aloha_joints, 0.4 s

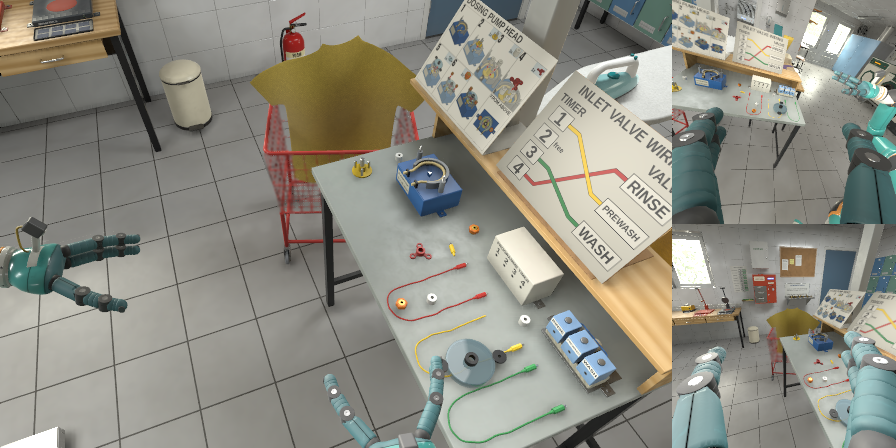R joints 11 66 62 138 93 -63 103, 376 -325 425, 88 47 -7, 48 -88 4, 126, tips 0 -75 146, 12 74 147, -12 74 147. L joints 72 66 6 132 -82 71 -50, 377 100 455, 48 -83 -29, -79 -55 26, 126, tips 0 75 145, 12 -74 147, -12 -74 147. Torso joints 457. Base. Camera 118 -363 1050, 60 25 -76, 37 -93 -1
[1.255, 1.157, 0.107, 2.295, -1.426, 1.240, -0.871, 1.00, 0.000, 0.075, 0.145, 0.012, -0.074, 0.147, -0.012, -0.074, 0.147, 0.198, 1.148, 1.074, 2.413, 1.629, -1.093, 1.799, 1.00, 0.000, -0.075, 0.146, 0.012, 0.074, 0.147, -0.012, 0.074, 0.147, 0.457, 0.000, 0.000, 0.000]

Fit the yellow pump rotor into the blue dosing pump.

[1.257, 1.155, 0.103, 2.288, -1.428, 1.241, -0.878, 1.00, 0.000, 0.075, 0.145, 0.012, -0.074, 0.147, -0.012, -0.074, 0.147, 0.202, 1.155, 1.065, 2.408, 1.623, -1.088, 1.800, 1.00, 0.000, -0.075, 0.146, 0.012, 0.074, 0.147, -0.012, 0.074, 0.147, 0.457, 0.012, 0.002, -0.020]
